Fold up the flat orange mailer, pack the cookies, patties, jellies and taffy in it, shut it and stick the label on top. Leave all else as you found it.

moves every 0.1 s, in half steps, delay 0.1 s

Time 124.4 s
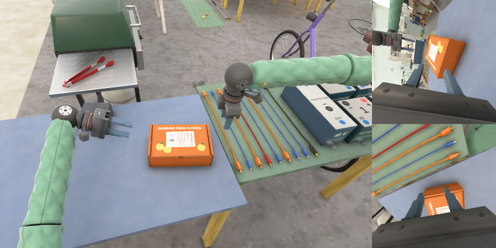C549 R545655385499600503504503400050e671596386 L455660376594535504465594498050e424662250

hold
hold
hold
hold
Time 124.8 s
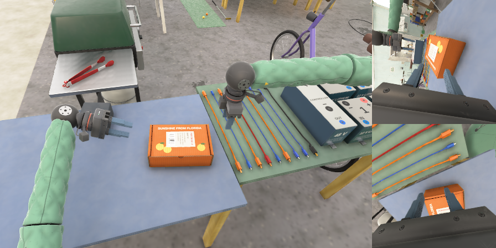C549 R546655385500600503504503400050e672596386 L455660377594534504466594498050e424662251

hold
hold
hold
hold
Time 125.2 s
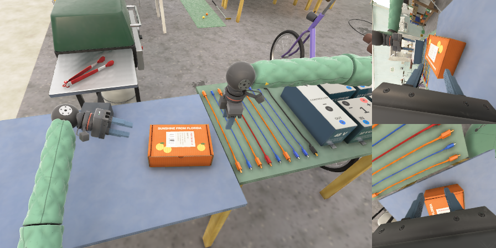C549 R546655385500600503504503400050e672596386 L455660377594534504466594498050e424662251

R499496497
hold
hold
hold
